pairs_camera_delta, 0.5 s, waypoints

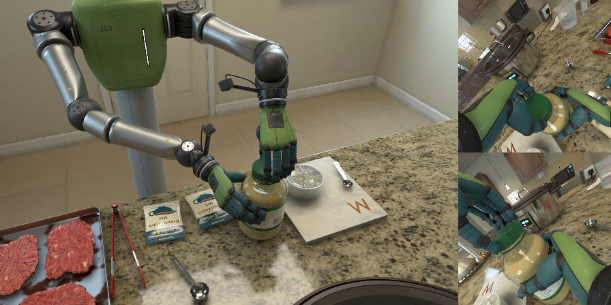R 77 108 836, 94 30 14, -6 55 -83, 96, tips 15 -15 122, 20 110 122, 2 104 126, -13 104 122, -28 95 107. L 85 34 783, -1 80 61, -10 -60 79, 57, tips 17 -12 124, 21 -84 125, 4 -83 125, -12 -77 122, -27 -79 109. Camera 693, 0 -80 -61

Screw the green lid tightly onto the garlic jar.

R: position x=-1 y=-2 z=-1 rotation rx=+0.1 ry=-0.2 rz=+0.0 grip=-4 thumb thumb_x=+0 thumb_y=+37 thumb_z=+3 index index_x=+1 index_y=-28 index_z=+7 middle middle_x=+3 middle_y=-26 middle_z=-1 ring ring_x=+1 ring_y=-5 ring_z=+1 little little_x=+0 little_y=-4 little_z=+1 | L: position x=+3 y=+2 z=+1 rotation rx=-1.2 ry=+42.9 rz=+32.4 grip=-15 thumb thumb_x=-1 thumb_y=-35 thumb_z=-9 index index_x=-1 index_y=+23 index_z=-3 middle middle_x=+1 middle_y=+13 middle_z=-3 ring ring_x=+0 ring_y=+0 ring_z=+0 little little_x=+0 little_y=+0 little_z=+0
